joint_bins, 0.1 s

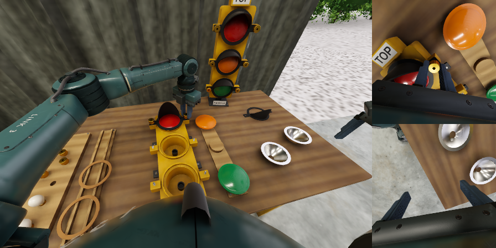R joints 136 95 -118 116 -85 108 -70, 321 -448 1026, 0 0 -100, 100 5 0, 110. L joints 90 9 -89 64 90 -91 -163, 548 26 951, -1 0 -100, -60 -80 0, 23. Torso joints 377. Base. Head 3 44. Camera 111 4 1309, 72 4 -69, 5 -100 0

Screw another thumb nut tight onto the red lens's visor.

128 128 128 128 128 128 128 255 128 128 128 128 128 128 128 88 128 128 128 128 128 128
